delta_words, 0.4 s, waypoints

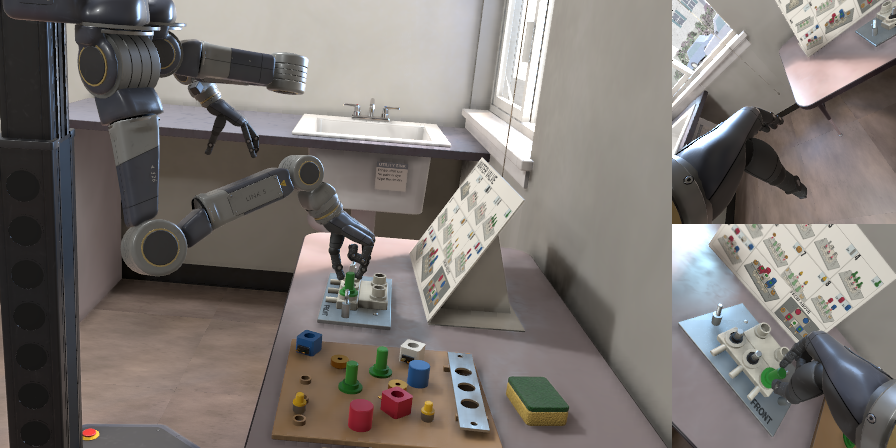R 64 476 1293, 2 100 1, 97 -2 26, 11, tips 16 29 125, 15 65 126, 6 45 63, -10 43 56, -22 41 51. L -250 351 1809, 0 100 0, -99 0 -10, 96, tips 15 12 123, 21 -106 124, 4 -106 125, -13 -107 122, -28 -104 102. Base. Camera 556, 2 28 96, 100 -8 0

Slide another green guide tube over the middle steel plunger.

R right 7 up 18 near 34 cw 1 open 3t500497500i500502500m500499510r500498506l501498505 L right 0 B500500500
